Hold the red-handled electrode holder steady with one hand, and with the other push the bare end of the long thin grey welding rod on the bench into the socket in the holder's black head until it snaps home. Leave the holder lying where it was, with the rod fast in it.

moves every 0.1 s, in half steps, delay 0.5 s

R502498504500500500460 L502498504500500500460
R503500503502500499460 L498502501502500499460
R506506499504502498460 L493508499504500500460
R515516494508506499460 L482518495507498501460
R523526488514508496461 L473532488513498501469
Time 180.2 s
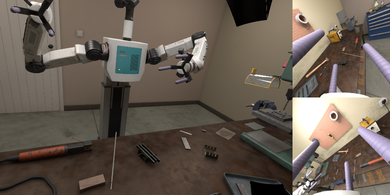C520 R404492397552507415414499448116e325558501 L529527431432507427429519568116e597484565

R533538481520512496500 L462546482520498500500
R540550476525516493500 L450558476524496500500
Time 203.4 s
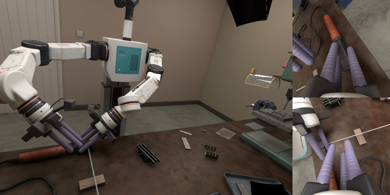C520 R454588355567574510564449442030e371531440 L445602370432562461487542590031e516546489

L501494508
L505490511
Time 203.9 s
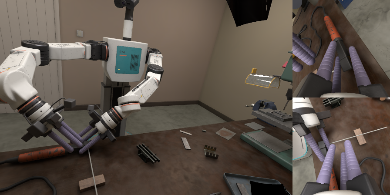C520 R454588355567574510564449442030e371531440 L445602370432562461487543589041e516546489

L525452528
L532452538
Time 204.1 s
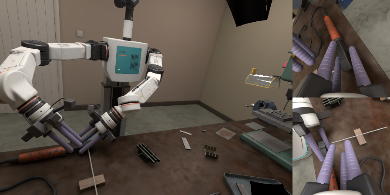C520 R454588355567574510564449442030e371531440 L445601370432562461487543589041e516546489

L536452543
L536458543
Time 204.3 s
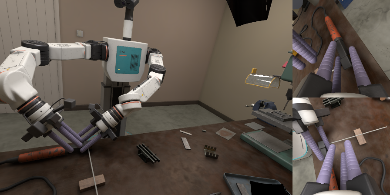C520 R454588355567574510564449442030e371531440 L446600371432562461487543589041e520545489

L526468534
L514480522e520502506
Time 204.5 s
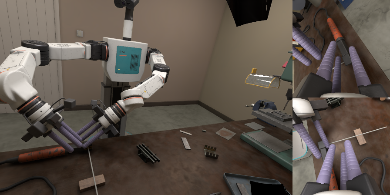C520 R454588355567574510564449442030e371531440 L448595372432562460487543589041e525543489

L505490511e503512503
L502496505e495508498
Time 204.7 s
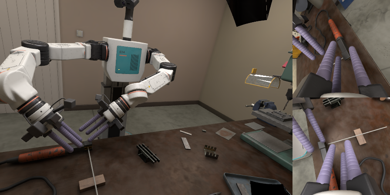C520 R454588355567574510564449442030e371531440 L452590376432562460486543589041e536539490

Le492504497
hold
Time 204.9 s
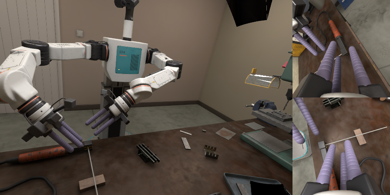C520 R454588356567574510564449442030e371531440 L456586381432562460486543589041e544535492

hold
hold
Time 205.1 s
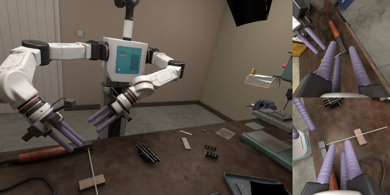C520 R454588356567574510564449442030e371531440 L457585382432562460487543589041e548534493

L503498501
L502500499
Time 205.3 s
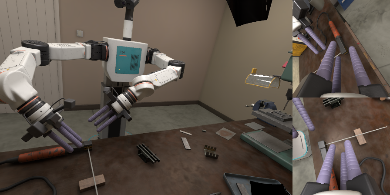C520 R454588355567574510564449442030e371531440 L457585382432562460487543589041e549534493

hold
hold
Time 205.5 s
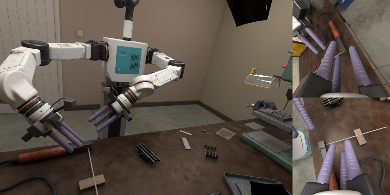C520 R454588356567574510564449442030e371531440 L457585382432562460487543589041e549534494

L500496504
hold
hold
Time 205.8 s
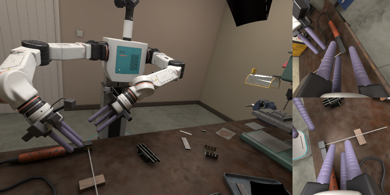C520 R454588356567574510564449442030e371531440 L457585382432562460487543589041e548534493

hold
hold
